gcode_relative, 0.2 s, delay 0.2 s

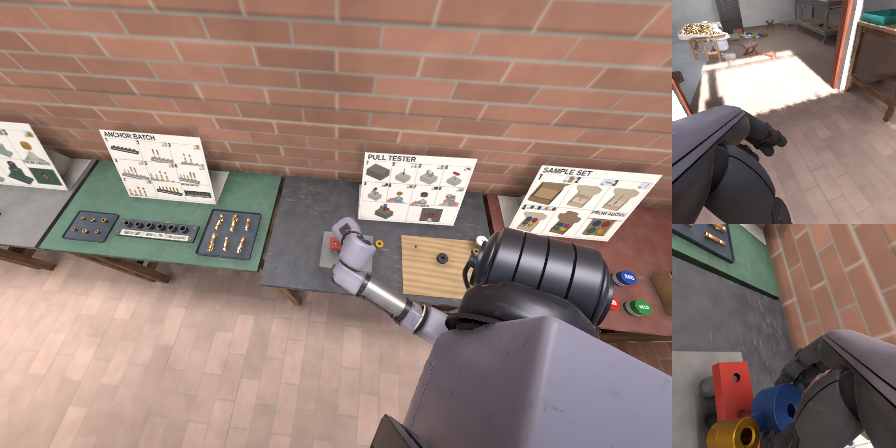R 327 -359 986, -15 -32 -94, 91 -42 0, 42, tips 15 21 124, 23 77 125, 5 78 125, -13 69 122, -33 70 109. L 231 326 981, 50 12 -86, 35 -93 7, 96, tips 15 12 123, 26 -105 124, 5 -106 125, -16 -106 122, -40 -102 103. Base. Head -59 63. Camera 192 -54 1748, 23 -39 -89, -86 -51 0

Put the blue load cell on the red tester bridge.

T1 G91 G1 X-0.1 Y-0.8 Z-12.3 A0.0 B0.0 C0.0 S27.2
